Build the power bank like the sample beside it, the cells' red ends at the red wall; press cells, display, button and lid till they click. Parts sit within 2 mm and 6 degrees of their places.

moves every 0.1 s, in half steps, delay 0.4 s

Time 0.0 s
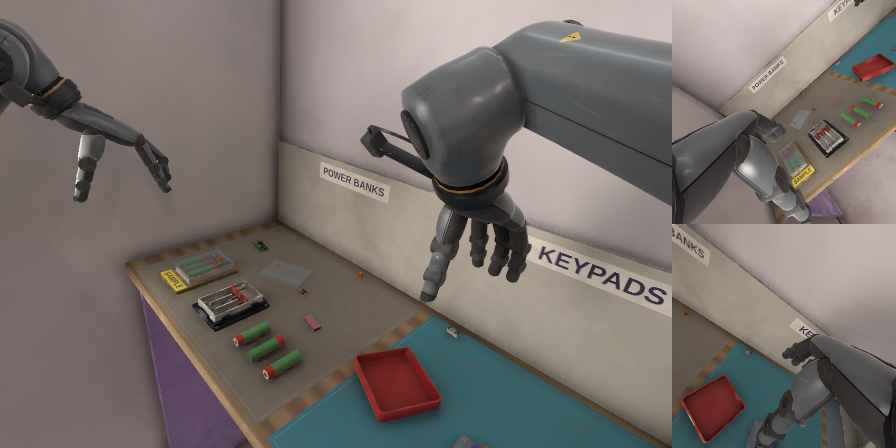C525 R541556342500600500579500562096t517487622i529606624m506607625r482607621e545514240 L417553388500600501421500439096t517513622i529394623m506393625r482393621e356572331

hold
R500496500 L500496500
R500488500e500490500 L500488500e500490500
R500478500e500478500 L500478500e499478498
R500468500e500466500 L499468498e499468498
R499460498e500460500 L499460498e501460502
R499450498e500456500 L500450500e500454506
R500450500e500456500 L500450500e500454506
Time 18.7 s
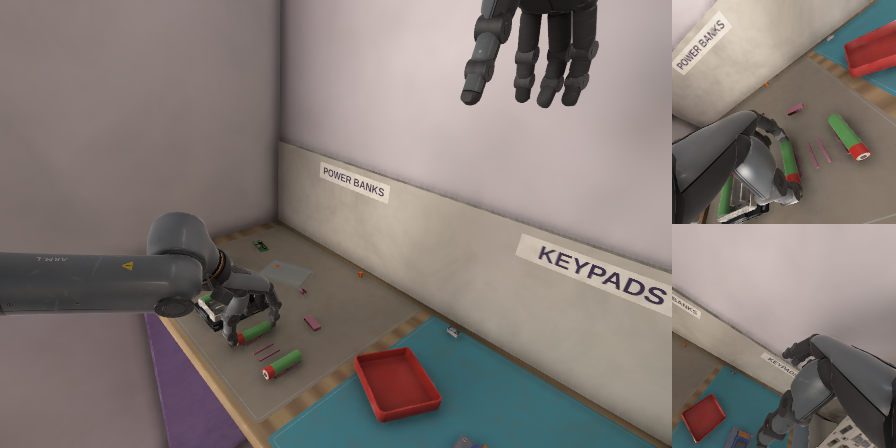C525 R541503342500600500579500562096t517487622i529606624m506607625r482607621e545461240 L470608374499600499437499422038t516490623i527415625m506456569r487460561e377545311

L489484510498554501500t503487499m500500497r500499498
L490496512497564499500
L490500512499568498500
L488500513499570498500
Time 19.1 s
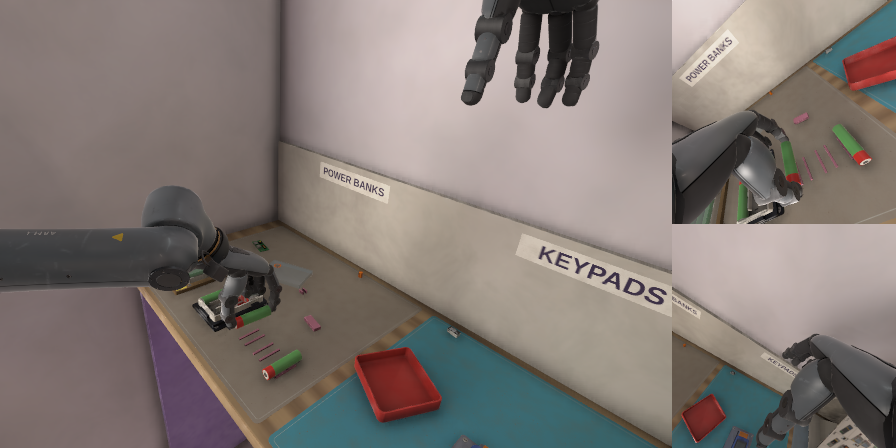C525 R541503341500600500579499562096t517487622i529606624m506607625r482607621e545461240 L469596375499600500426499432038t516490623i527415625m506456566r487459558e371540318

L488500513499570498500
L486498514499568498500
L485500516498568501500e529444562
L487498517498568501500
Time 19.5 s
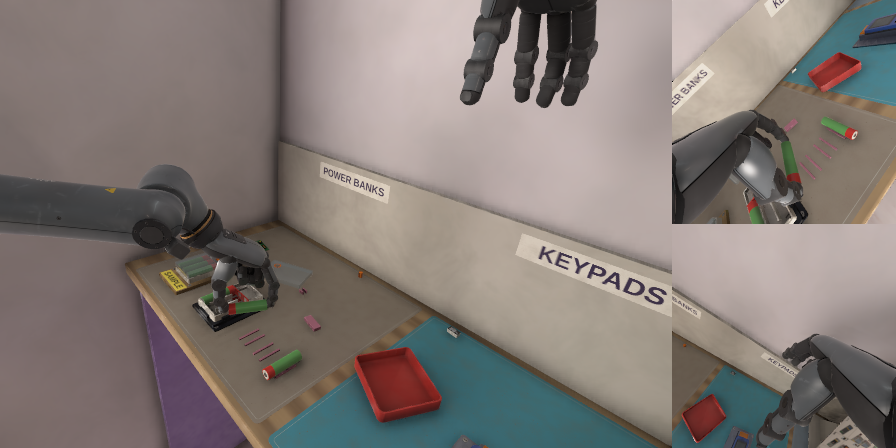C525 R541503342500600500579499562096t517487622i529606624m506607625r482607621e545461240 L467596377499600500405499469038t517490623i527415625m506456564r487458556e365524337

L490498514499570498500
L490498512499570496500
L490498512497570499500
L490498512498568501500
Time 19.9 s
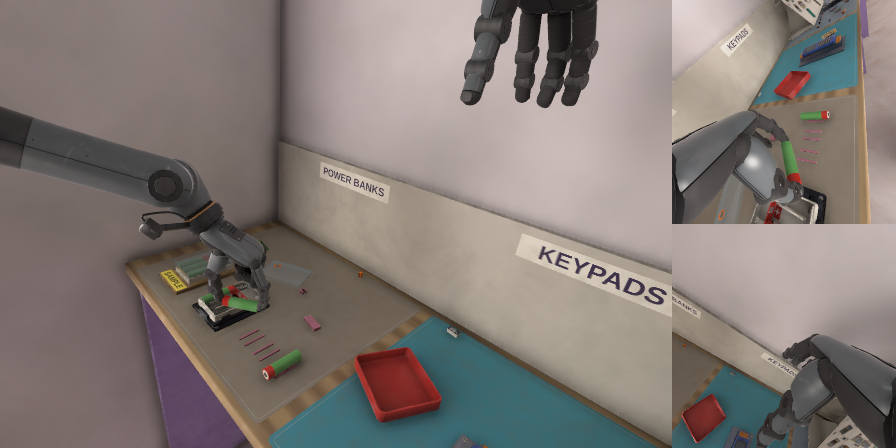C525 R541503342501600500579499562096t517487622i529606624m506607625r482607621e545461240 L464596380499600500402499519038t517490623i527415625m506456564r487458556e370511351

L490500512498568501500
L488500513498568501500
L488498513500570500500
L488500513500570500500
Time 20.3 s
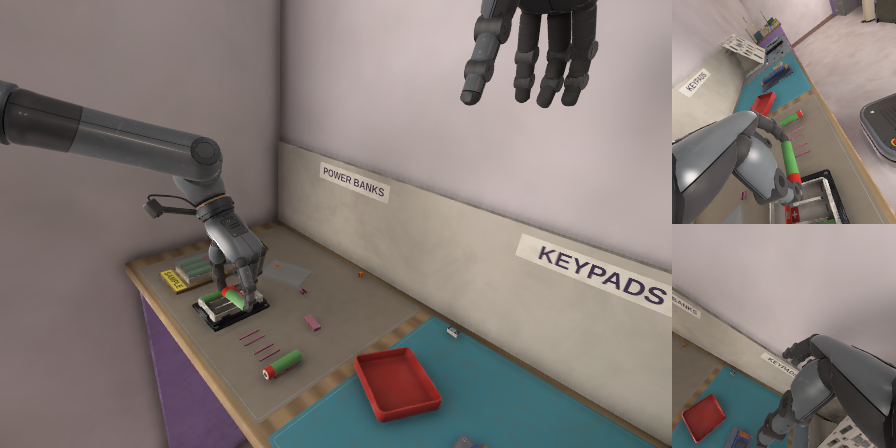C525 R541503342501600500579499562096t517487622i529606624m506607625r482607621e545461240 L462595383500600500424500565038t517490623i527415625m506456564r487458556e380514355

L488500513500568500500
L490500512501568502500
L490500512501570502500
L488500513501570502500
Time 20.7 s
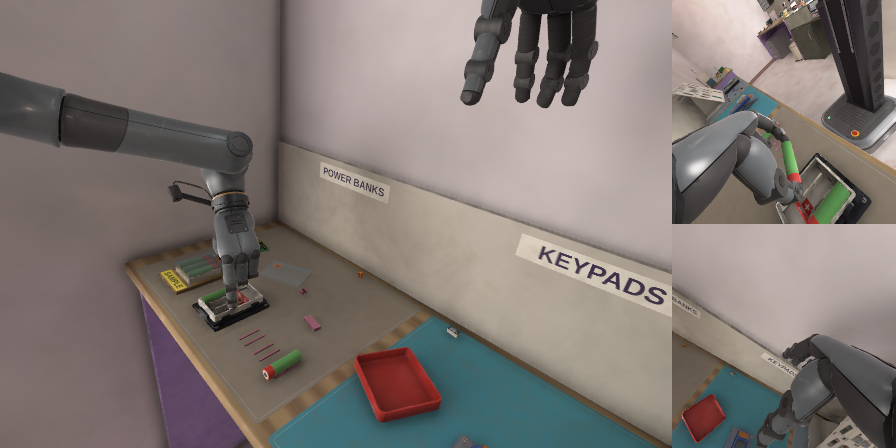C525 R541503342501600500579499562096t517487622i529606624m506607625r482607621e545461240 L459595385501600499466501594038t517490623i527415625m506456564r487458556e393515359

L488500513500568500500
L490498512500562500500
L493498509500554500500
L494500506501540502500
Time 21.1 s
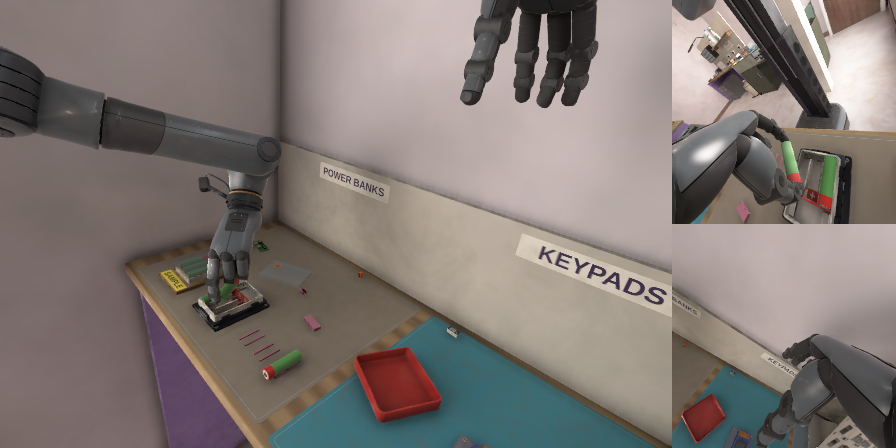C525 R541503342501600500579499562096t517487622i529606624m506607625r482607621e545461240 L457595388500600499517501599038t517490623i527415625m506456564r487458556e403515361

L495500504503524501500
L498500501502510499500
L498500501500502500500
hold
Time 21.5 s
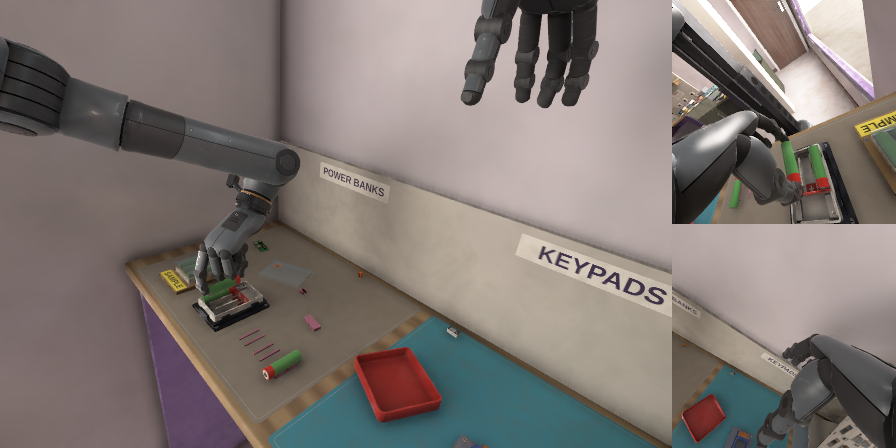C525 R541503342500600500579499562096t517487622i529606624m506607625r482607621e545461240 L455595390499600499557502582038t517490623i527415625m506456564r487458556e407514361

hold
hold
L500508500
L498520501500498500500
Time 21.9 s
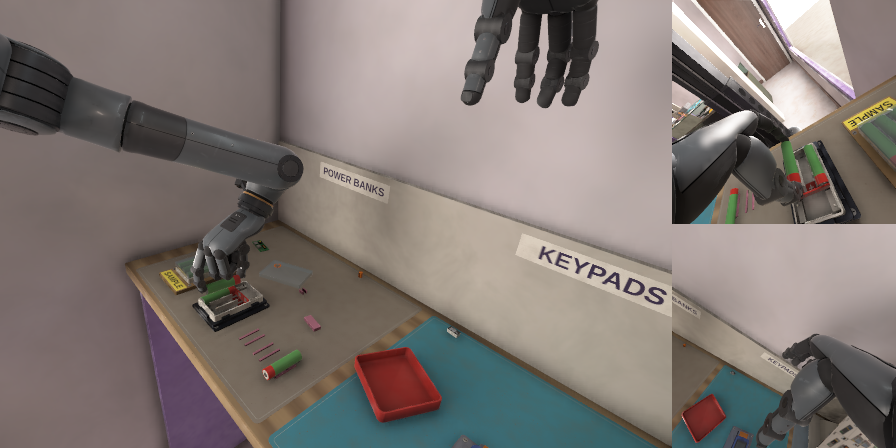C525 R541503342500600500579500562096t517487622i529606624m506607625r482607621e545461240 L454595391499600499563501578038t517490623i527415625m506456564r487458556e407514361

L498526501502496499500
L498526501
L498522501
L500516500
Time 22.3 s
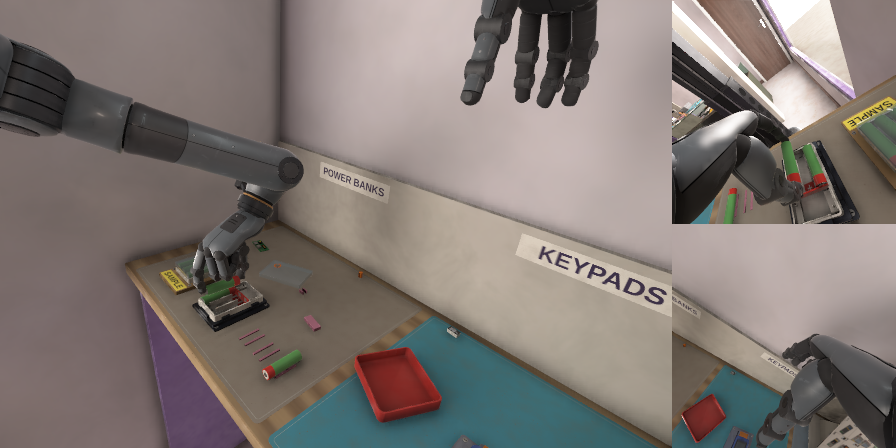C525 R541503342500600500579500562096t517487622i529606624m506607625r482607621e545461240 L454597391499600499562501578038t517490623i527415625m506456564r487458556e408515361

L502512499
L500510500t502490500i499510500m500499500r500499500
L500506500t501497500i500503500
Lt500501500i500499500m500501500r500501500
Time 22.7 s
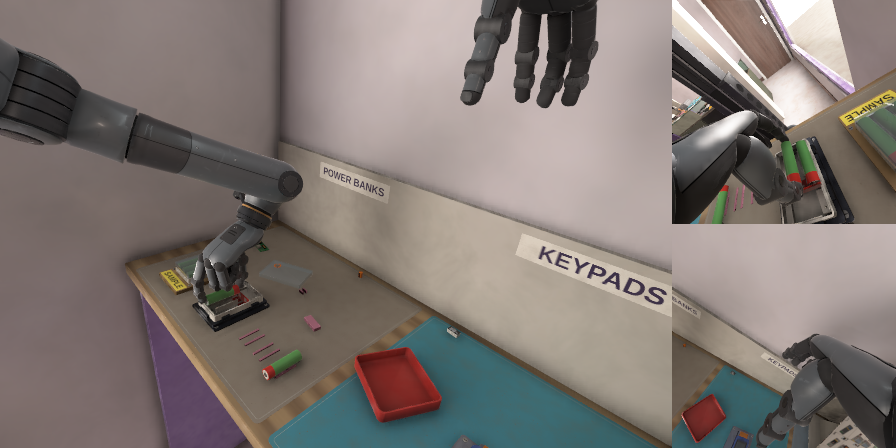C525 R541503342500600500579500562096t517487622i529606624m506607625r482607621e545461240 L454602391499600500561501579038t517490623i527415625m506456564r487458556e410517360

Lt500501500i500499500m500501500r500501500
Lt500502500i500498500
Lt500502500i500498500
Lt500504500i500496500
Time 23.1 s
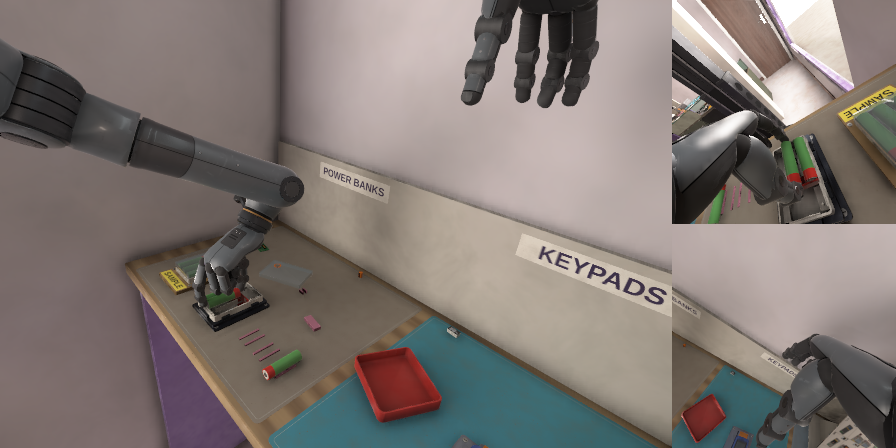C525 R541503342500600500579500562096t517487622i529606624m506607625r482607621e545461240 L454603391499600500561501579042t517493623i527413625m506456564r487458556e411518359

Li500498500m500500501r500500501
Lt500503500m500500505r500501505
Lt500502500m500500508r500500506
Li500499500m500500508r500500506
Lm500500506r500501505
Lr500501504
Lm500499502
hold
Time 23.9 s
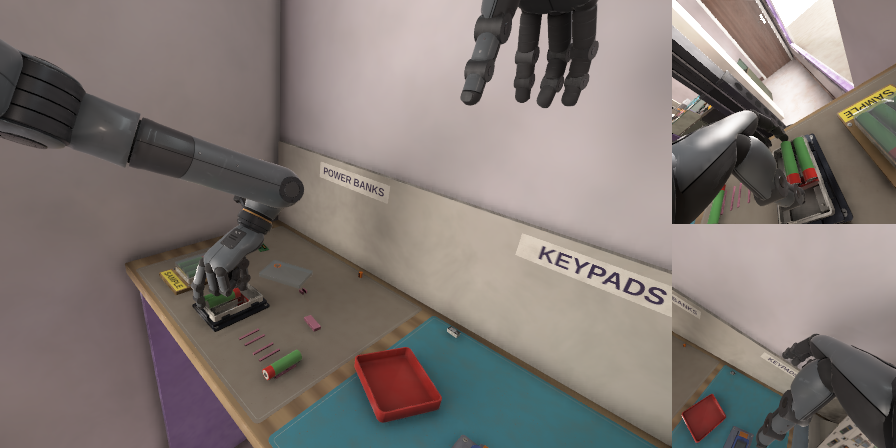C525 R541503342500600500579500562096t517487622i529606624m506607625r482607621e545461240 L454603391499600500561501579047t517497623i527410625m506457570r487459561e411518359

L500496500r500500501
L500486500e494488508
L503476501
L513478512
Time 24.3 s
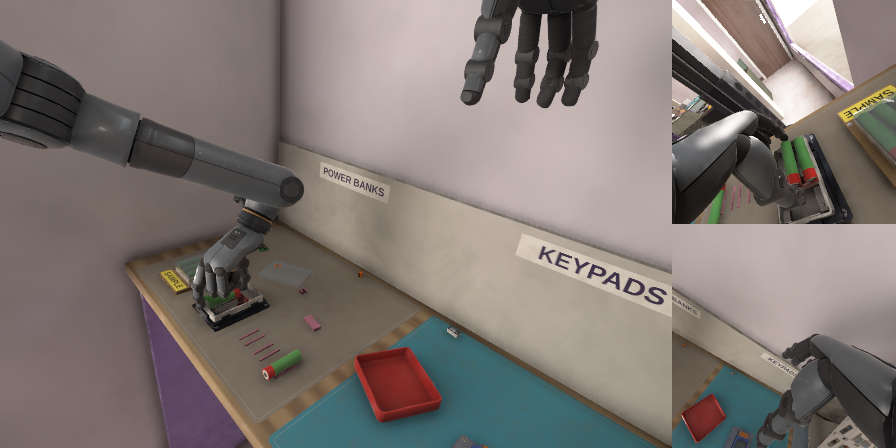C525 R541503342500600500579500562096t517487622i529606624m506607625r482607621e545461240 L454603391499600500561501579048t517497623i528410625m506456574r487460566e411518359

L525486523
L533496533
L536500534
L525508523
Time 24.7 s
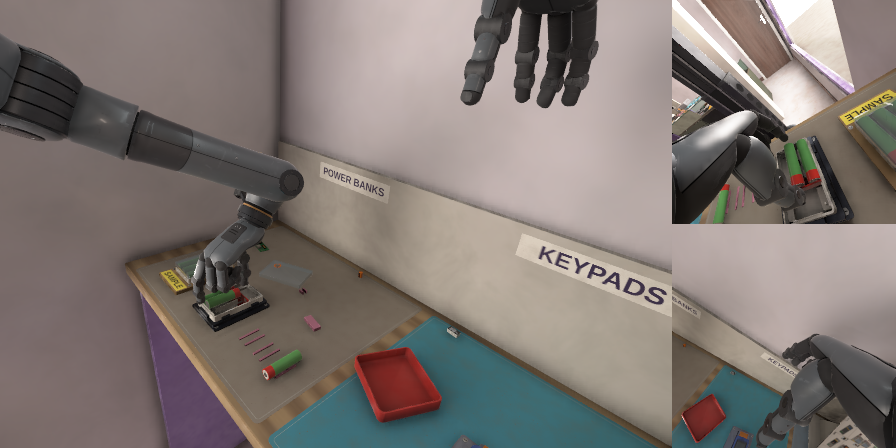C525 R541503342501600500579499562096t517487622i529606624m506607625r482607621e545461240 L456599393499600500561500579048t517498623i528409625m506456575r487460567e411515361

L512512510
L501516504
L498518501
L499522498i500502500
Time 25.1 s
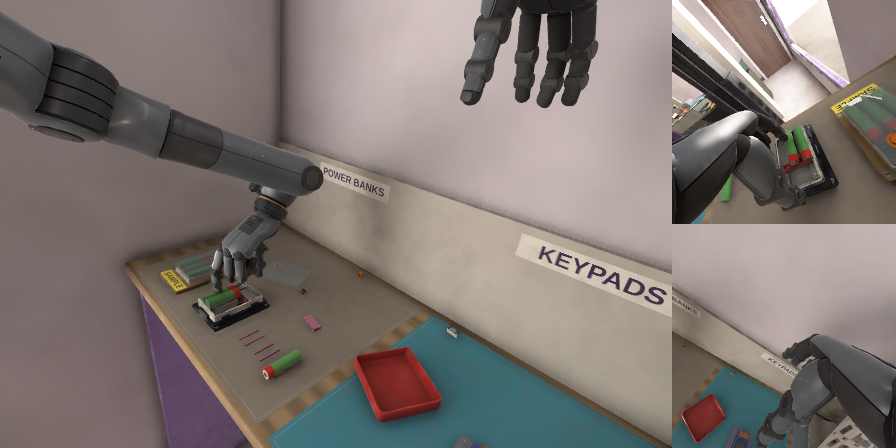C525 R542503342500600500579500562096t517487622i529606624m506607625r482607621e545461240 L462600399499600499561501579048t517498623i528409625m506456575r487460567e425515359

L500522500i500502500
L500520500i500502500
L500516500
hold
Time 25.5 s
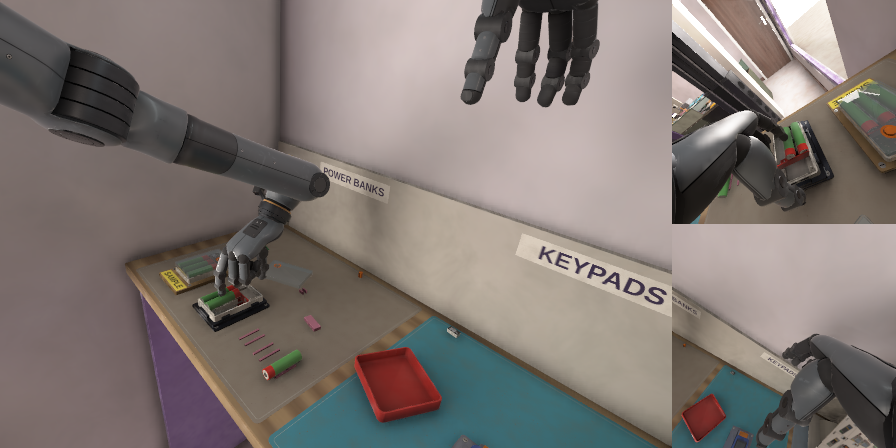C525 R541503341501600500579499562096t517487622i529606624m506607625r482607621e545461240 L462602399498600499561501579049t517498623i528409625m506456575r487460567e430516357

hold
hold
Li500502501
L501508502
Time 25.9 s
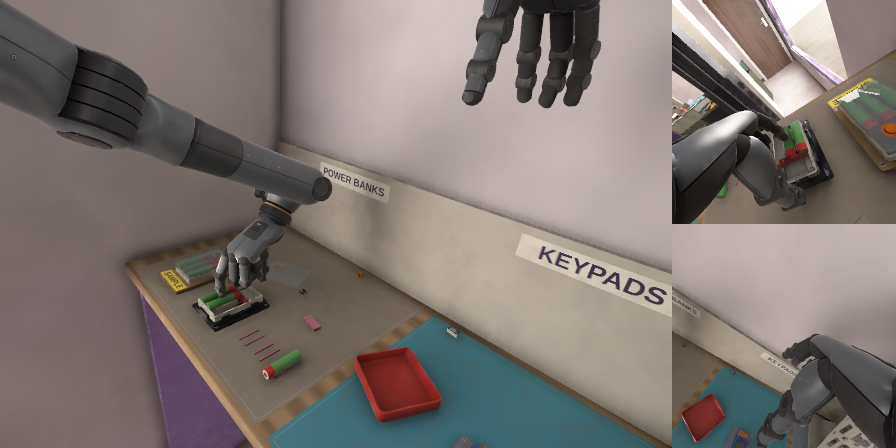C525 R541503341500600500579499562096t517487622i529606624m506607625r482607621e545461240 L462602399497600499561502579048t517498623i528409625m506456575r487460567e432516356

L501492502
L506474492t500503500i500499500
L514460474i500497500
L527460450
L540470428
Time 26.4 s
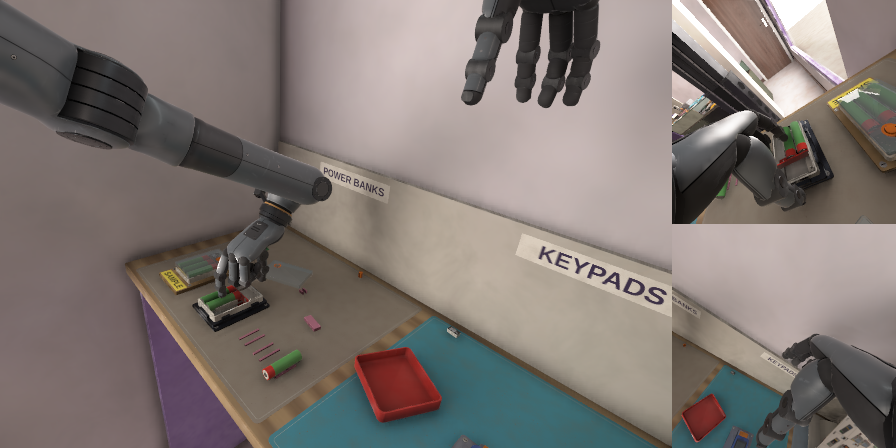C525 R541503341500600500579499562096t517487622i529606624m506607625r482607621e545461240 L462602399498600499561502579048t517498623i528410625m506456575r487460567e430516357

L550482414
L553490411498502501500e499506496
L553498411e511496500
L551508412498502501500e520502495
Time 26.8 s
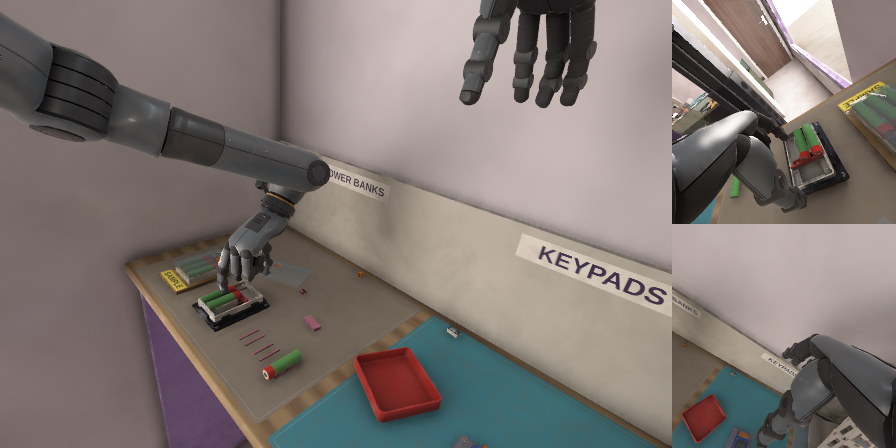C525 R541503342501600500579499562096t517487622i529606624m506607625r482607621e545461240 L467594389499600500561500579052t516500623i528407625m506456575r487460567e419515360

L549514417e525514487
L543516425499502498500
L534512441
L522508460
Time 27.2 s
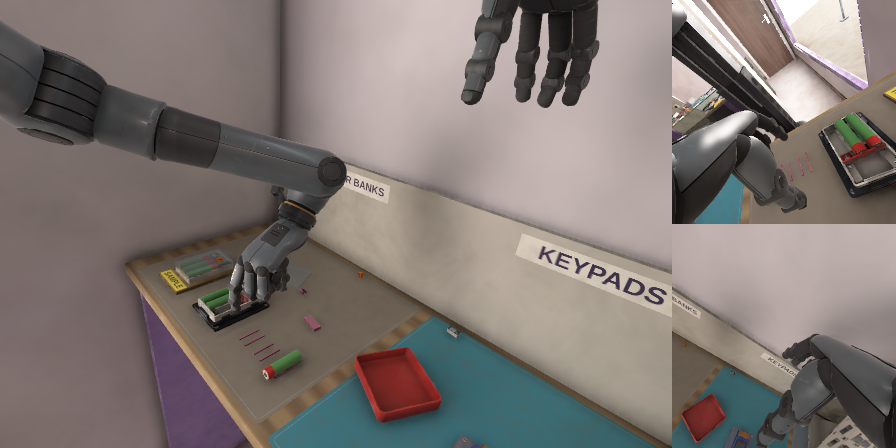C525 R541503342500600500579500562096t517487622i529606624m506607625r482607621e545461240 L477593373499600500562501578052t516500623i528407625m506456575r487460567e420516359

L512506479
hold
hold
hold
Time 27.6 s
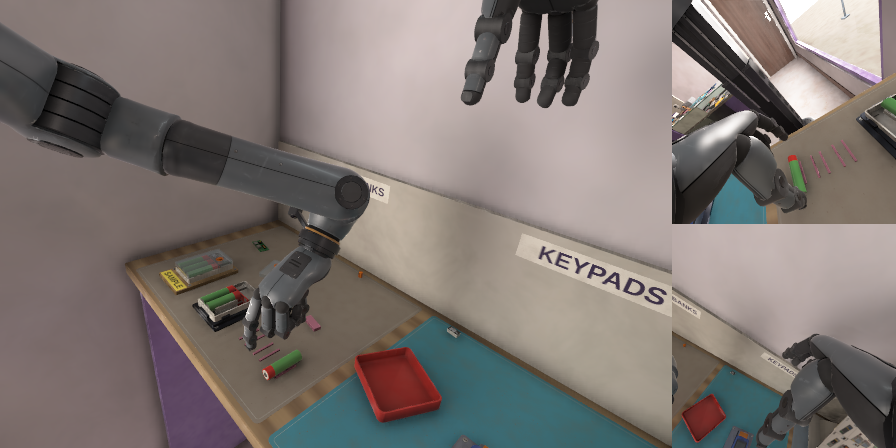C525 R541503341500600500579500562096t517487622i529606624m506607625r482607621e545461240 L486596358499600500563500578052t516500623i528407625m506456575r487460567e425520356

hold
hold
L502516499
L502534499
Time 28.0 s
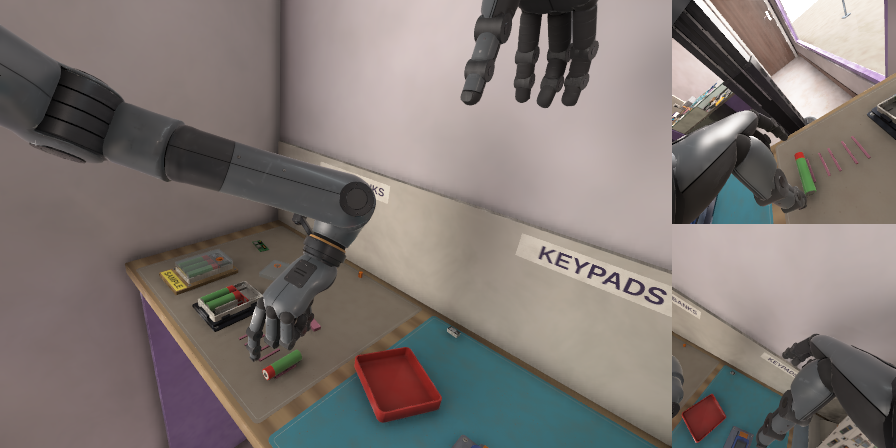C525 R541503342500600500579500562096t517487622i529606624m506607625r482607621e545461240 L487597356499600500563500578052t516500623i528407625m506456575r487460567e425520356

L500542500
L500540500t500497500i500501500
L500534500t501494500i500503500
L499526498t500495500
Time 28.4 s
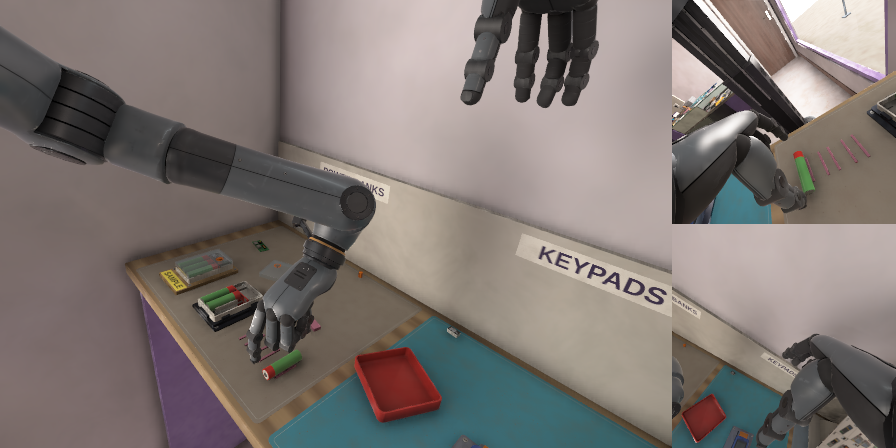C525 R541503342500600500579499562096t517487622i529606624m506607625r482607621e545461240 L487600356499600500563500578052t516500623i528407625m506456575r487460567e426521355

L500514500t500495500i500504500
L500504500t500495500i500504500
Lt500495500
Lt500495500i500504500
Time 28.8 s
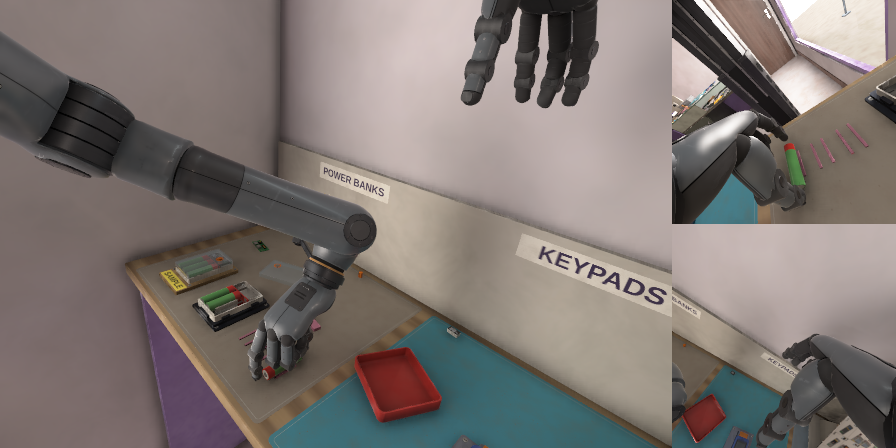C525 R541503342500600500579500562096t517487622i529606624m506607625r482607621e545461240 L487608356499600500563501578046t517496623i528410625m506456575r487460567e429523352

Lt500501500
Lt500497500
Lt501492500i500508500m500500497r500500497
Lt501486500i499511500
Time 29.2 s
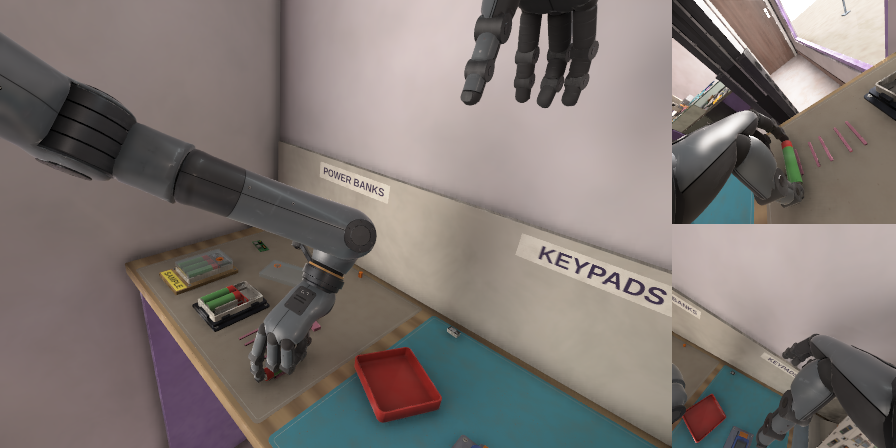C525 R541503342500600500579500562096t517487622i529606624m506607625r482607621e545461240 L487608356499600500563500578041t517492623i527413625m506456575r487460567e430524352

Lm500500497r500500497
Lt501487499i499512499m500500497r500500497
Li499513499m500500497r500500497
Lm500500497r500500497
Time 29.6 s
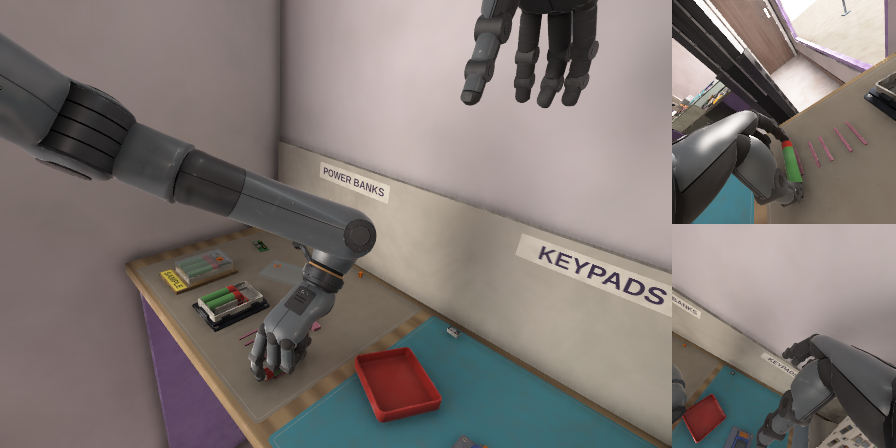C525 R541503342500600500579500562096t517487622i529606624m506607625r482607621e545461240 L487608356499600500563500578039t517491624i527414625m506456572r487460564e430524352

L499496498m500500497r500500497
L500482500
L500464500500498500500m500500497r500499497
L497444503500492500500
